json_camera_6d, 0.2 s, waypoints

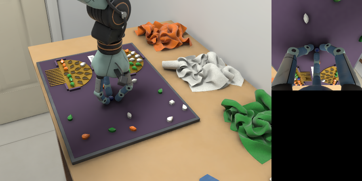R -68 14 779, -3 77 63, -99 -11 8, 20, tips 0 -18 147, 16 9 147, -16 9 147. Base. Camera 1335, 3 -77 -63
{"arm": {"position": [-0.068, 0.014, 0.779], "rotation": [-0.130, 0.626, -0.769, -0.991, -0.109, 0.078], "gripper": 0.020, "thumb": [0.000, -0.018, 0.147], "index": [0.016, 0.009, 0.147], "middle": [-0.016, 0.009, 0.147]}, "base": [0.000, 0.000, 0.000]}

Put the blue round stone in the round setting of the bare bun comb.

{"arm": {"position": [-0.068, 0.014, 0.779], "rotation": [-0.129, 0.626, -0.769, -0.991, -0.109, 0.078], "gripper": 0.009, "thumb": [0.000, -0.013, 0.147], "index": [0.011, 0.006, 0.147], "middle": [-0.011, 0.006, 0.147]}, "base": [0.000, 0.000, 0.000]}
